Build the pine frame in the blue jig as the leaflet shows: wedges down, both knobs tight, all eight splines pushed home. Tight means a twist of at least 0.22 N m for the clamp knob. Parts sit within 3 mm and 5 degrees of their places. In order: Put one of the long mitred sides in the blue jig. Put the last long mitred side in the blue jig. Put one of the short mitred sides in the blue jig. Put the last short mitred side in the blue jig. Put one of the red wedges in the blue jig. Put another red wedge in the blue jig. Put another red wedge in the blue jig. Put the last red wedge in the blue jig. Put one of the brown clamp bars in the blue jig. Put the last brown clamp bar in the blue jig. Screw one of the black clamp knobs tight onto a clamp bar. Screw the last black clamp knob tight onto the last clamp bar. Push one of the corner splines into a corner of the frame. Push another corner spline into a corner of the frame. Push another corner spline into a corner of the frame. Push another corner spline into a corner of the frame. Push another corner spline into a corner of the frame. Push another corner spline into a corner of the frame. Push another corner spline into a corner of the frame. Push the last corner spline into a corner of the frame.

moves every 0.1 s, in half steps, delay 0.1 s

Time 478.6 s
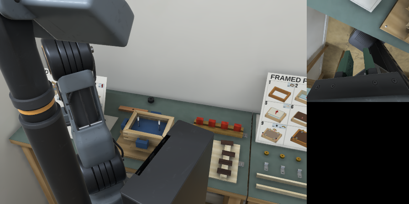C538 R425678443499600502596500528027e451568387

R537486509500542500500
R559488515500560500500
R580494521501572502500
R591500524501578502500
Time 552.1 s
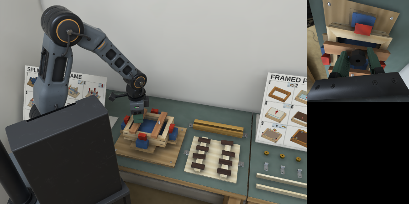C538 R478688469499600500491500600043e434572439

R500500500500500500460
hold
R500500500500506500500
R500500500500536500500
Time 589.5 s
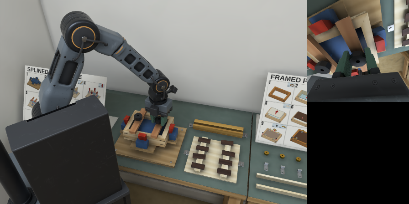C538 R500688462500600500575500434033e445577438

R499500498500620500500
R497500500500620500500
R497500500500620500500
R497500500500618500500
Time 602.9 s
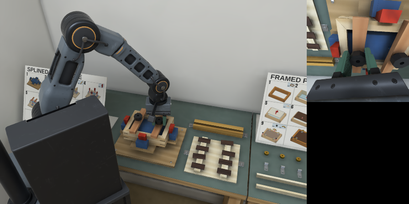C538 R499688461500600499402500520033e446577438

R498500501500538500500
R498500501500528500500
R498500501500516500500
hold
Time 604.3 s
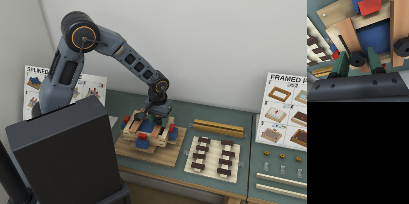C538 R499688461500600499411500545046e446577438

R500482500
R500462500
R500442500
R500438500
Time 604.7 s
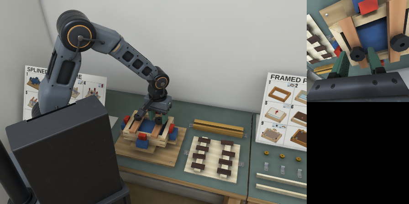C538 R499681461500600499411500545046e441574436

R500452500
R500472500
hold
hold
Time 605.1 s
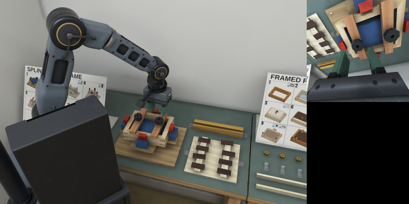C538 R499674461500600499411500545046e437572434

hold
B497500500
B487500501
B473500502
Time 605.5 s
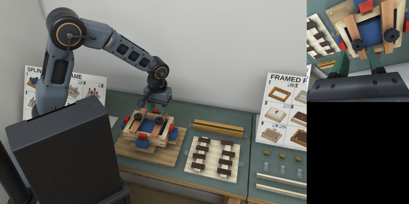C538 R500674460500600499411500545046e438572433

B459500503
B449500503
B442500504
B439500504
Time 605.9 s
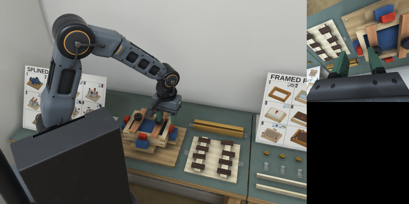C538 R510674443500600499410500544046e449572416

B440500504
B444500503
B452500503
B463500503
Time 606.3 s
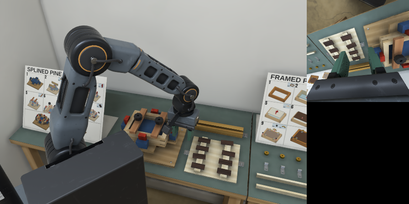C538 R523674423500600499410500544046e462572396

B477500502
hold
hold
hold
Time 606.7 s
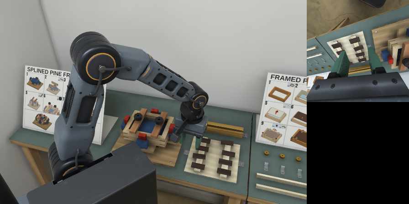C538 R526674419500600499410500543046e465572391

hold
R502502499500500500524 B500500500
R510510500
R522520500500498500500
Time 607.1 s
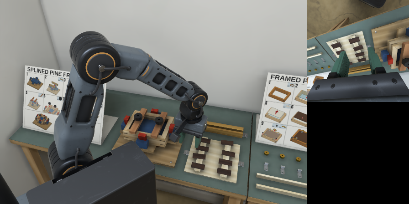C538 R526675419500600499410500543046e466573391

R543540500500494500500
R560560500500492500500
R578578500500492500500
R586584502502492499500
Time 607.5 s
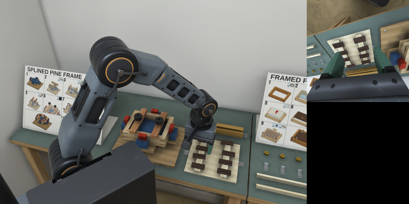C538 R538687419499600499408500539070e479581395

R588588501502492499500
R582586500502492499500
R569578499
R555564499501496497500
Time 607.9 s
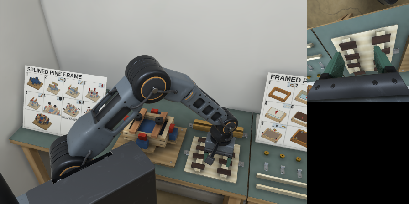C538 R555705419499600500406499534070e496597399

R536548500501496497500
R520532501
R507516500
hold
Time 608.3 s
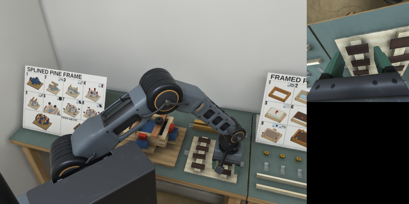C538 R560712419500600500405500532070e501604400

R500500500
hold
R501502502500500500494
R499508503
R499518503
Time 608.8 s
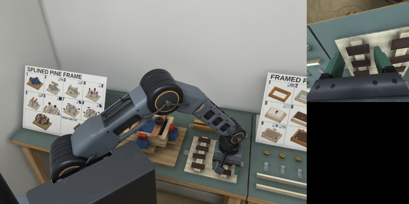C538 R560713419500600500405500532070e502605400

R499522503
R498522501
R498512501
hold
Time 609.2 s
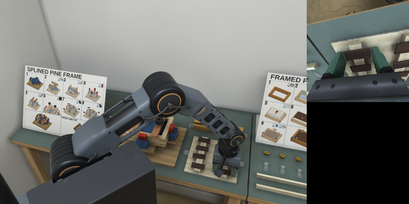C538 R560717419500600500405500532064e503607400

R500500500
R500500500500500500460
R500500500500500500460
R500500500500500500460
hold
R500500500500500500460
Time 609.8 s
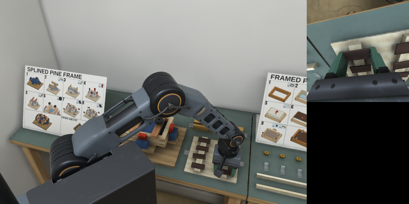C538 R560717419500600500405500532052e503607400

R500500500500500500490
R500500500500500500490
R500500500500500500490
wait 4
R500488500
R498472501500496500500
R491446501500490500500
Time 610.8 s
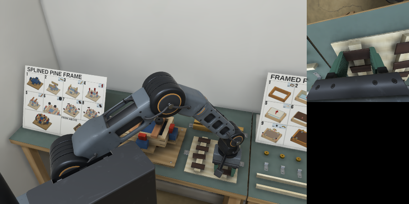C538 R560716419500600500405500532051e502605400

R479426502500482500500
R455416504500466500500
R430418507498452501500
R409434511498444501500
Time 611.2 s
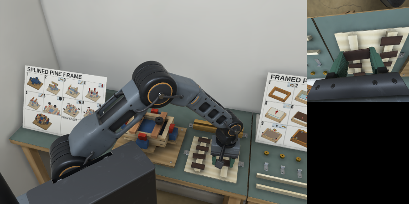C538 R553700420501600500401501513051e491591399

R394452514498438501500
R384470514499434503500
R381480513499434503500
R381486513501436502500
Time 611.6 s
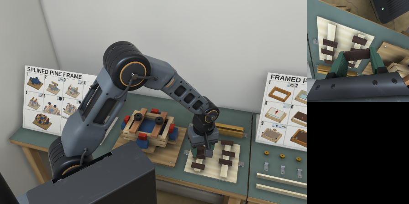C538 R531691423500600500405500468051e475579397

R379488514500436500500
R379488514500434500500
R380488516499434503500
R381488521499434503500
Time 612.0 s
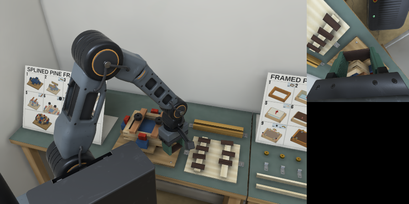C538 R506688426501600500430500428051e459571395

R382488525499434503500
R382488532501434502500
R385488537501434502500
R390488548499434503500
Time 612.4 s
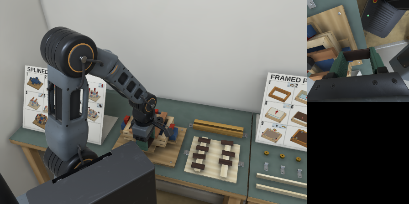C538 R481685432501600500472500404051e447568391

R394490558499434503500
R407504563501438502500
R422520560501444502500
R446540552499454503500
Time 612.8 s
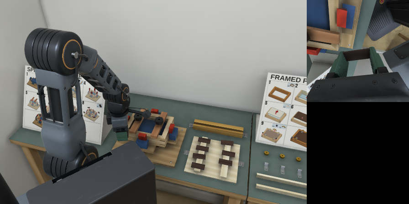C538 R460684444500600499518499402051e443569395

R468554541501466502500
R487564528501476502500
R498566518500482500500
R502552511500488500500
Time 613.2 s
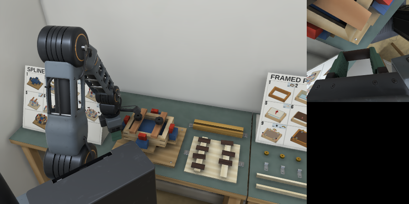C538 R454696451499600499540499408051e445574411

R503534505502494499500
R503516501502498499500
R501506502
hold
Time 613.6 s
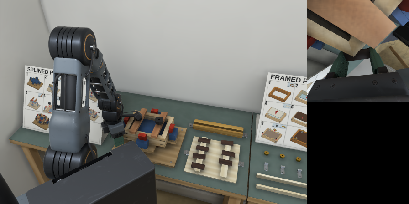C538 R455702452500600500544500410051e446576416

R500500500
hold
R506500501
R509502503499498498500
R509504503
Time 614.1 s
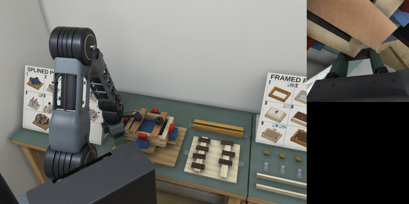C538 R456702453500600499544499410051e447577416

R507504503
R505502504
R505502504
R504500502
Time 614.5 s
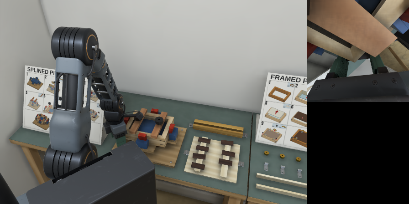C538 R457703453501600499545499411051e447577417

R506498501
hold
hold
hold
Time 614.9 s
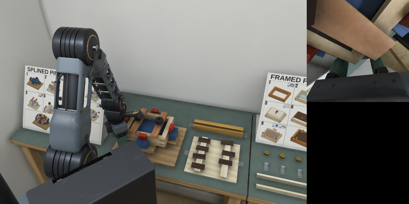C538 R458703454501600499545499411051e448577417

R504498502
R509498506
R512498507
R511498505500500500500
R508498504
